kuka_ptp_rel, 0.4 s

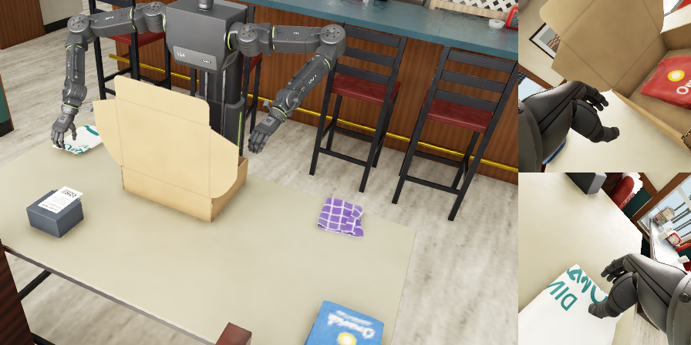R joints 64 65 -100 96 39 -36 61, 508 -340 36, -6 0 -100, 100 0 -6, 51, tips 12 7 104, 18 71 106, 3 71 105, -10 71 102, -23 73 92. L joints 55 109 -85 126 60 -10 25, 391 404 202, 25 -7 -97, -93 25 -26, 40, tips 13 -13 104, 17 -66 106, 4 -66 105, -11 -66 102, -23 -68 92. Torso joints 789. Base. Camera 1626 882 1031, -77 -28 -58, -41 91 9

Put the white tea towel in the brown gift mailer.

R: PTP_REL {A1 -1.12, A2 0.70, A3 0.72, A4 0.93, A5 -2.93, A6 0.57, A7 2.28}
R: GRIP(49.6)
L: GRIP(40.4)
